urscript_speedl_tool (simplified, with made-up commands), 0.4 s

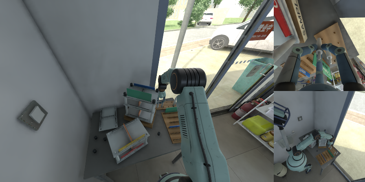R 206 642 593, 0 100 0, 83 0 55, 13, tips 0 -15 147, 12 7 147, -12 7 146. Base. Camera 747, 0 65 76, 100 0 0

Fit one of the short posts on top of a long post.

speedl(in_tool([0.002, -0.007, -0.186, 0.00, 0.00, 0.00]), a=5)
rq_move(255)
set_thumb([0.000, 0.000, 0.000])
set_index([0.000, 0.000, 0.000])
set_middle([0.000, 0.000, 0.000])
set_base([0.000, 0.000, 0.000])
